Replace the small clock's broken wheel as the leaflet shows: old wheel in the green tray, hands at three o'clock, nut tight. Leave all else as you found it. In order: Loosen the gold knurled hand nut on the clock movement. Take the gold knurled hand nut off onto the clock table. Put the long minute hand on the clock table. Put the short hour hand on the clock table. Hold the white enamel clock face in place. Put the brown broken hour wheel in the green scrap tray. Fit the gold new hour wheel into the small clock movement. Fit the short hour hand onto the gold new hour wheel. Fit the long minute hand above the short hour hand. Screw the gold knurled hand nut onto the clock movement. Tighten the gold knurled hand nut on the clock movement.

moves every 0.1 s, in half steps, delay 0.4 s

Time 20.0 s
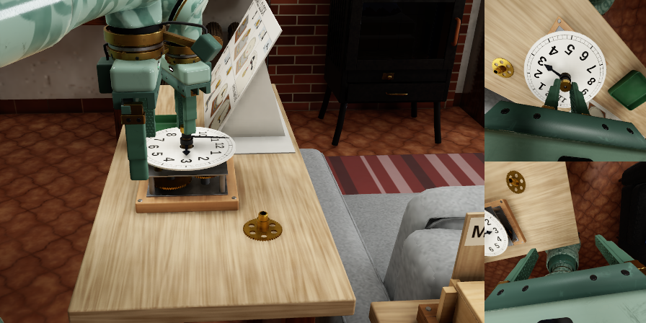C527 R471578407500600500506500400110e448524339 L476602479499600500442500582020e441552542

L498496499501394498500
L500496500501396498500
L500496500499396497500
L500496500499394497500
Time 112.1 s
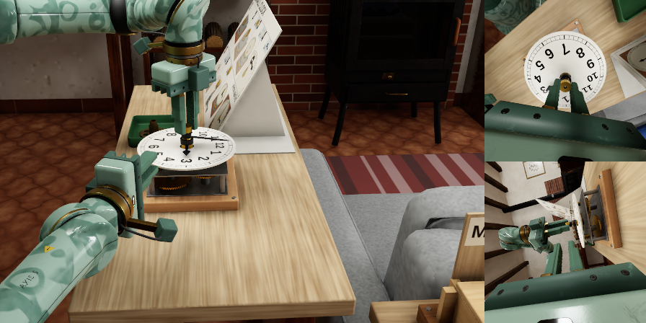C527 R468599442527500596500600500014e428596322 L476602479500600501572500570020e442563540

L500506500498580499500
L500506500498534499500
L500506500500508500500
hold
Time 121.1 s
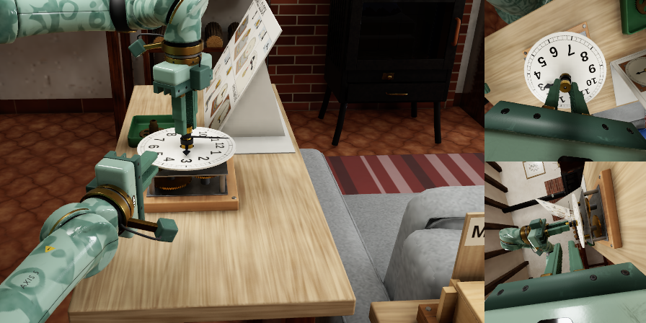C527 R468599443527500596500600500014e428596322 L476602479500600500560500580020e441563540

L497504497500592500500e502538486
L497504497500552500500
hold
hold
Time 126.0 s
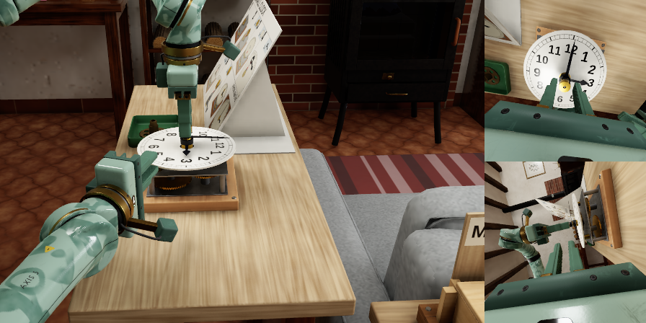C527 R468599443527500596500600500014e428597322 L476603479499600501514501401031e439528537

L498500499500400500500
L498498499498434499500
L498496499498474499500
hold
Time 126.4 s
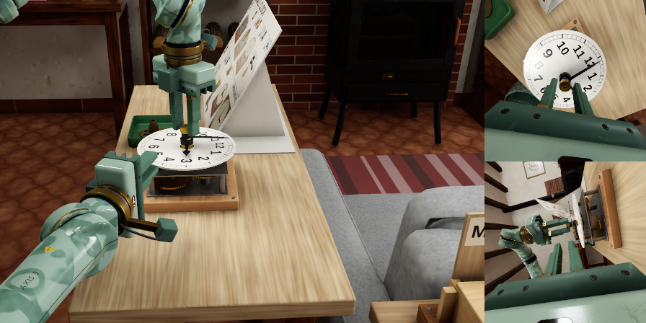C527 R468599443527500596500600500014e428597322 L476603479500600500581500441031e437522534

L500500500
hold
hold
hold
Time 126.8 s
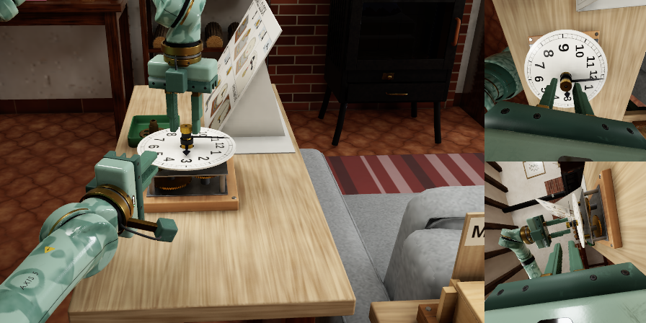C527 R468599443527500596500600500014e428597322 L476603479499600499598500478031e437519532

hold
hold
L498500499500500500469
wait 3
L498498499500516500500
L498498499502556501500
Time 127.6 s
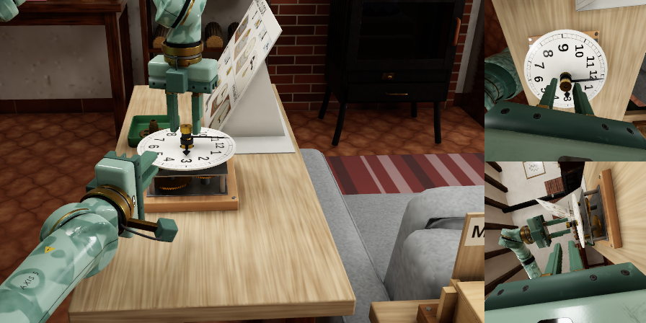C527 R468599443527500596500600500014e428597322 L476603479499600499597500477021e437519532

L497500501502590501500
L498500499500604500500
L498500499500606500500
L500500500501604503500
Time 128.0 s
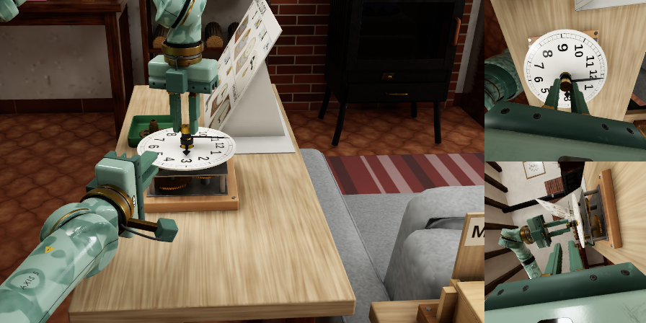C527 R468599443527500596500600500014e428597322 L476603479499600499596500473020e437520532

L501500498501604503500
L501500498500602500500
L501500498500602500500
L501500498499604502500
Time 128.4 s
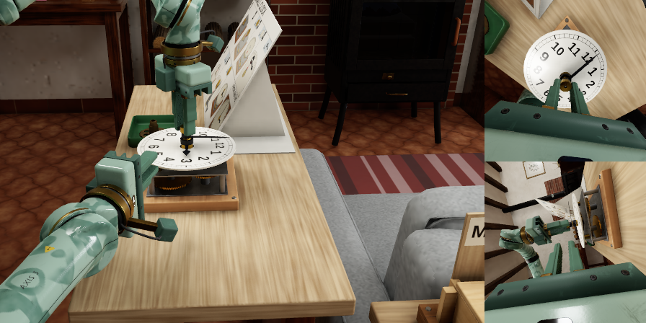C527 R468599443527500596500600500014e428597322 L476603479500600500553500415020e438527536

L500500496499604502500
L500502496500604500500
L500502496500604500500
L499502493500602500500
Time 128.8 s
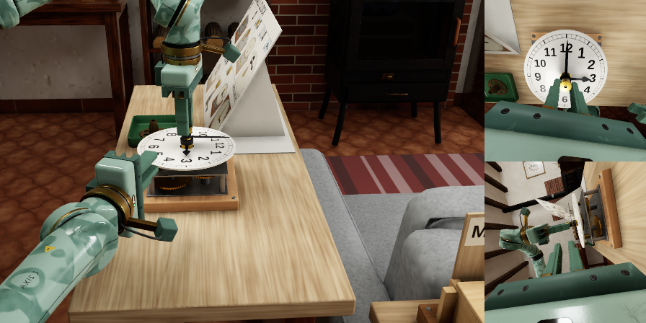C527 R468599443527500596500600500014e428597322 L475603479500600501477501403020e439534539

L499502493497604501500
L499502493497606501500
L497502492499602502500
L496502494499602502500
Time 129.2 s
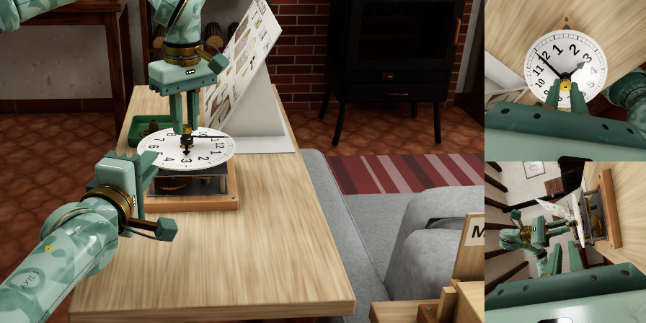C527 R468599443527500596500600500014e428597322 L476603480500600501415500448020e440541541

L496502494499604502500
L494502493498604504500
L494504493498606504500
L494504493498604504500
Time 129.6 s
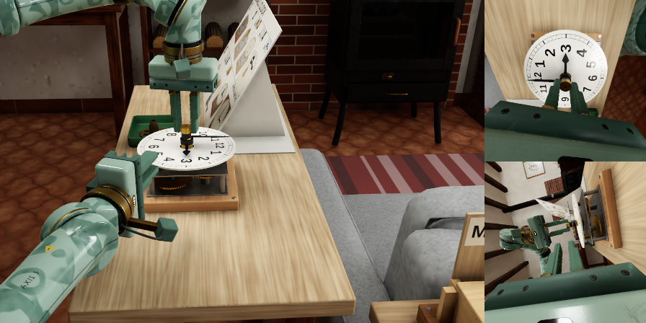C527 R468599443527500596500600500014e428597322 L476603480500600501403500524020e441548542

L494504495498604504500
L494504495500604504500
L493504497501604503500
L493504497499604502500
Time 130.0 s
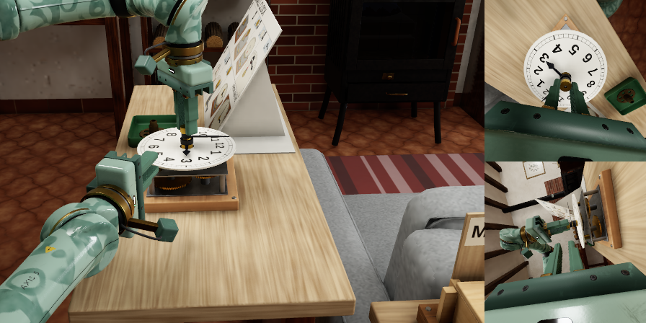C527 R468599443527500596500600500014e428597322 L477603479501600500449500586020e441555542

L493504497501604503500
L492504498501604503500
L494504499501604503500
L494504499501606503500
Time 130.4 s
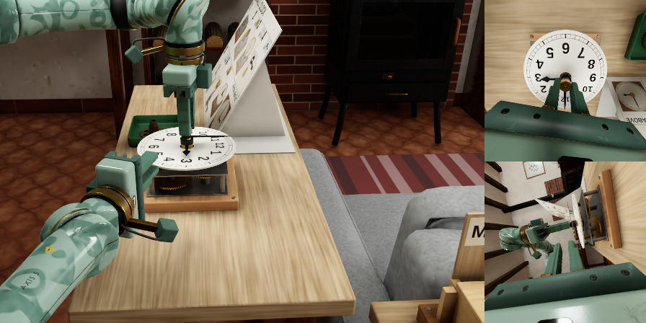C527 R469599443527500596500600500014e428597322 L477603479500600500525500597020e442562541

L496504500501596503500
L496504500499576502500
L496504500499562502500
L496504500502556501500
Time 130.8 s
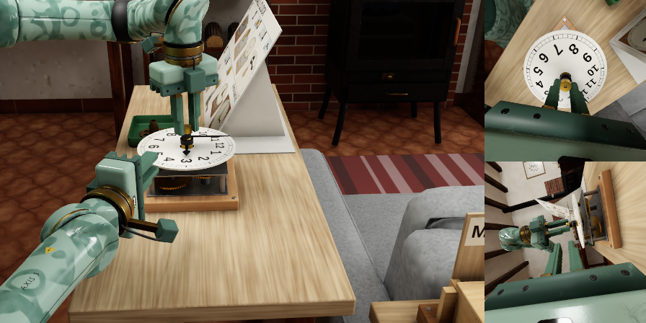C527 R468599442527500596500600500014e428597322 L476603479500600500587499550020e442568539

L497504501502548501500
L497504501500526500500
hold
hold
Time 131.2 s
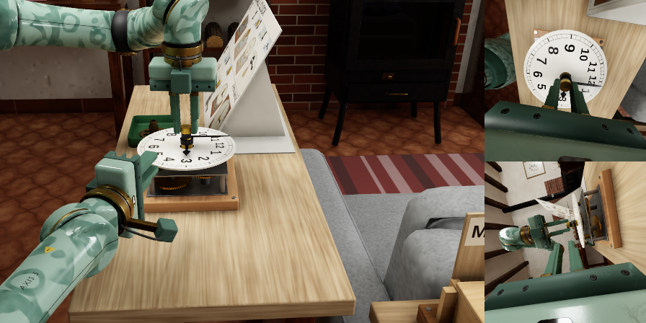C527 R468599443527500596500600500014e428597322 L476603479500600500600500492020e442573537

L500500500
hold
hold
hold
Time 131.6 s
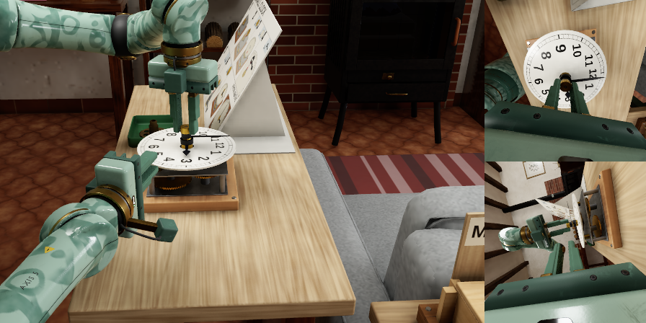C527 R468599443527500596500600500014e428597322 L476603479501600500595499470020e442575536

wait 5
R500500500500500500540 L500500500500500500540
R500500500500500500540 L500500500500500500540
R500498500500500500540 L500500500500500500540
R498498499500500500540 L498498499500500500540
R498498499500500500539 L498498499500500500540
L498498499500500500516
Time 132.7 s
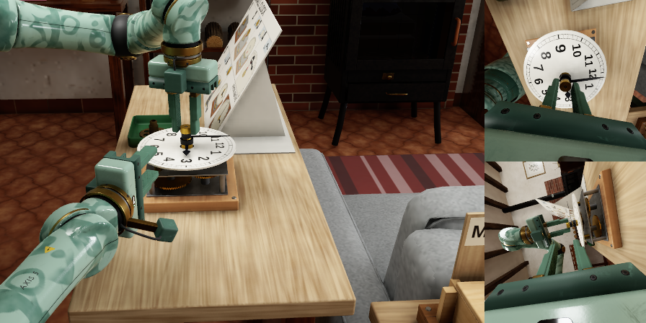C527 R468599443527500596500600500047e428597322 L476603479501600500595499470040e442575536

hold
hold
L498488499
L497466501
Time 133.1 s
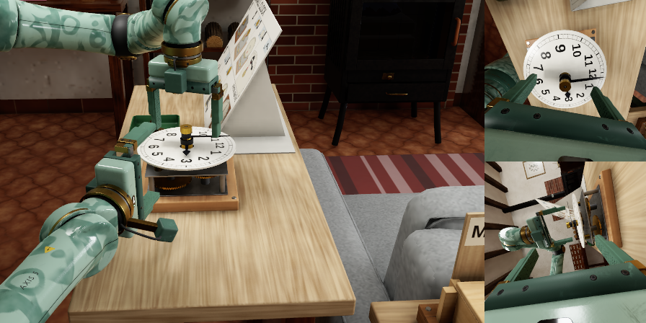C527 R468599442527500596500600500110e428597322 L476603479501600500595499470110e442575536

L497440501
L498418499
L500412500
L500426500
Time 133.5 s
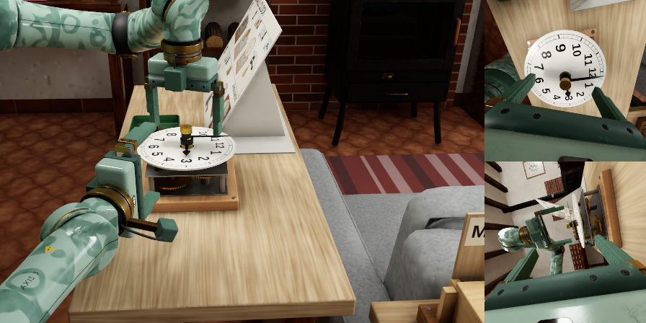C527 R468599443527500596500600500110e428597322 L476601479501600500595499470110e442574536

L500452500e499448502
L498478499
hold
hold
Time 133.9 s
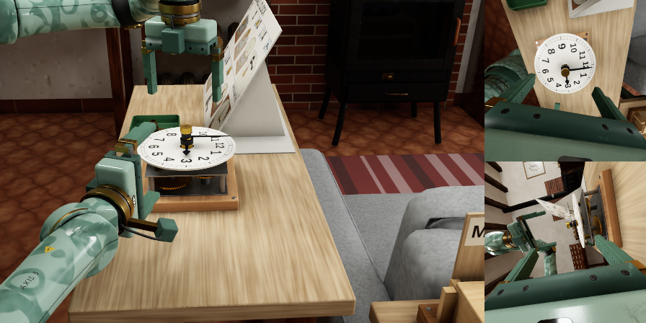C527 R468599442527500596500600500110e428597322 L476584479501600500595499470110e444559537

hold
hold
hold
hold
